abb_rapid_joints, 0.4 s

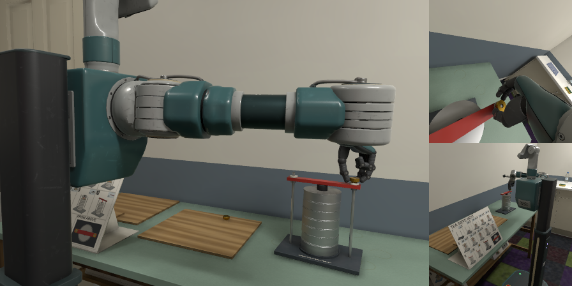R joints 87 76 -84 101 55 -81 73, 542 -446 245, 0 1 -100, 68 -73 0, 25, tips 16 29 123, 23 69 125, 6 68 124, -10 40 65, -21 39 59. Torso joints 723. Base. Camera -368 -553 416, 84 53 -10, 53 -85 2
MoveAbsJ [87.2,76.5,-83.9,100.6,54.9,-81.5,73.0], vmax, fine, tool0;
g_MoveTo 25.2;
Set_thumb [15.5,28.6,123.1];
Set_index [23.5,69.2,124.5];
Set_middle [6.3,68.4,123.8];
Set_ring [-10.0,40.3,64.9];
Set_little [-21.3,39.1,58.7];
Set_torso [723.1];
Set_base [0.0,0.0,0.0];

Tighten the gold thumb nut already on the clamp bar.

MoveAbsJ [86.5,79.3,-83.0,101.0,58.1,-73.9,61.8], vmax, fine, tool0;
g_MoveTo 25.6;
Set_thumb [14.7,23.6,124.4];
Set_index [23.4,64.5,125.0];
Set_middle [6.3,63.2,124.8];
Set_ring [-10.0,40.4,66.2];
Set_little [-21.2,39.4,60.0];
Set_base [-0.1,0.1,0.0];
